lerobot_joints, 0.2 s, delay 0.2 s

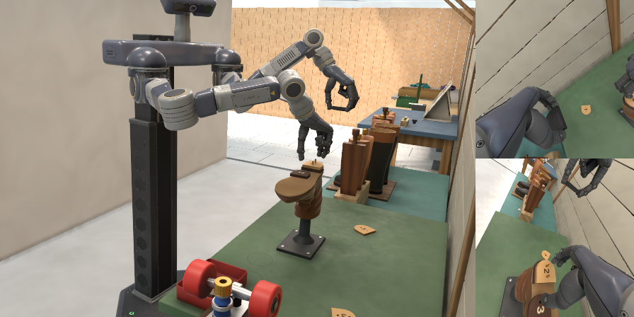R joints 25 87 -74 66 97 -70 -31, 592 -45 286, 2 -1 -100, 36 93 0, 63, tips 15 7 124, 24 86 126, 7 86 125, -10 40 66, -21 39 59. L joints -41 88 51 86 -63 -95 -26, 578 168 404, 1 0 -100, -99 -12 -1, 45, tips 14 -17 124, 24 -76 125, 6 -76 125, -10 -43 56, -22 -42 51. Torso joints 577. Base. Camera 1061 -1119 599, -54 79 -28, 82 57 4
{"right_j1.pos": 24.9, "right_j2.pos": 86.9, "right_j3.pos": -74.3, "right_j4.pos": 65.8, "right_j5.pos": 97.4, "right_j6.pos": -70.0, "right_j7.pos": -30.8, "right_grip.pos": 66, "right_thumb_x.pos": 15.4, "right_thumb_y.pos": 7.4, "right_thumb_z.pos": 124.4, "right_index_x.pos": 23.9, "right_index_y.pos": 85.7, "right_index_z.pos": 125.8, "right_middle_x.pos": 6.8, "right_middle_y.pos": 86.0, "right_middle_z.pos": 125.2, "right_ring_x.pos": -9.7, "right_ring_y.pos": 40.3, "right_ring_z.pos": 66.0, "right_little_x.pos": -21.4, "right_little_y.pos": 39.3, "right_little_z.pos": 59.2, "left_j1.pos": -41.4, "left_j2.pos": 88.0, "left_j3.pos": 51.5, "left_j4.pos": 85.6, "left_j5.pos": -63.4, "left_j6.pos": -95.3, "left_j7.pos": -26.4, "left_grip.pos": 46, "left_thumb_x.pos": 14.4, "left_thumb_y.pos": -16.8, "left_thumb_z.pos": 124.4, "left_index_x.pos": 23.6, "left_index_y.pos": -76.2, "left_index_z.pos": 125.1, "left_middle_x.pos": 5.9, "left_middle_y.pos": -76.4, "left_middle_z.pos": 125.4, "left_ring_x.pos": -10.4, "left_ring_y.pos": -43.1, "left_ring_z.pos": 55.6, "left_little_x.pos": -22.1, "left_little_y.pos": -41.9, "left_little_z.pos": 50.8, "t1.pos": 576.9, "forward.pos": 0.0, "left.pos": 0.0, "turn_left.pos": 0.0}

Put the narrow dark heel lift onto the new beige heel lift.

{"right_j1.pos": 29.8, "right_j2.pos": 87.7, "right_j3.pos": -77.3, "right_j4.pos": 75.0, "right_j5.pos": 88.3, "right_j6.pos": -64.5, "right_j7.pos": -8.9, "right_grip.pos": 66, "right_thumb_x.pos": 15.5, "right_thumb_y.pos": 8.0, "right_thumb_z.pos": 124.4, "right_index_x.pos": 23.8, "right_index_y.pos": 85.5, "right_index_z.pos": 125.6, "right_middle_x.pos": 6.8, "right_middle_y.pos": 86.2, "right_middle_z.pos": 125.2, "right_ring_x.pos": -9.7, "right_ring_y.pos": 40.4, "right_ring_z.pos": 65.9, "right_little_x.pos": -21.2, "right_little_y.pos": 39.3, "right_little_z.pos": 59.3, "left_j1.pos": -41.3, "left_j2.pos": 88.0, "left_j3.pos": 51.4, "left_j4.pos": 85.5, "left_j5.pos": -63.4, "left_j6.pos": -95.3, "left_j7.pos": -26.3, "left_grip.pos": 31, "left_thumb_x.pos": 19.2, "left_thumb_y.pos": -59.2, "left_thumb_z.pos": 110.2, "left_index_x.pos": 21.9, "left_index_y.pos": -53.7, "left_index_z.pos": 119.9, "left_middle_x.pos": 5.4, "left_middle_y.pos": -56.3, "left_middle_z.pos": 119.0, "left_ring_x.pos": -10.7, "left_ring_y.pos": -43.5, "left_ring_z.pos": 55.5, "left_little_x.pos": -21.6, "left_little_y.pos": -41.8, "left_little_z.pos": 50.7, "t1.pos": 577.0, "forward.pos": -0.1, "left.pos": 0.0, "turn_left.pos": 0.0}
